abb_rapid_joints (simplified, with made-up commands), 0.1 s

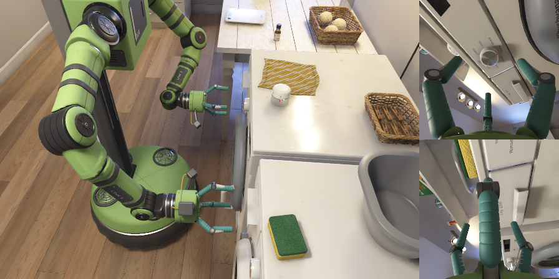R joints 41 83 -105 88 91 64 65, 454 -504 835, 100 5 -1, 1 -37 -93, 102. L joints 43 8 -121 93 -45 -109 -161, 423 -6 777, 100 0 0, 0 11 -99, 102. Torso joints 683. Camera 430 -938 1528, -6 70 -72, 100 8 0
T_ROB_R: MoveAbsJ [40.6,83.4,-105.0,88.2,90.5,64.0,64.7], v10, fine, tool0;
T_ROB_R: g_MoveTo 101.6;
T_ROB_L: MoveAbsJ [43.5,7.8,-121.1,93.0,-45.2,-109.3,-161.2], v10, fine, tool0;
T_ROB_L: g_MoveTo 101.9;
Set_torso [682.7];

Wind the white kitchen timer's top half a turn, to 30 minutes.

T_ROB_R: MoveAbsJ [42.8,87.1,-101.7,103.0,91.4,59.2,50.9], v600, fine, tool0;
T_ROB_R: g_MoveTo 102.0;
T_ROB_L: MoveAbsJ [43.5,7.8,-121.1,93.0,-45.1,-109.2,-161.2], v10, fine, tool0;
T_ROB_L: g_MoveTo 102.0;
